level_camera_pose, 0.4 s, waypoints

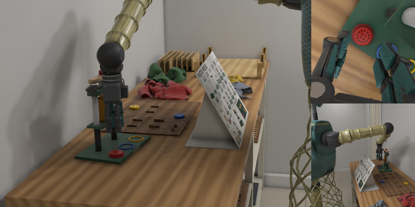R -153 524 1599, 0 100 0, 4 0 100, 48. Base. Camera 643, -1 27 96, 100 4 0
R462631650500600500504500600048 B500500500

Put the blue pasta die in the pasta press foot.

R463609652500600500504500600048
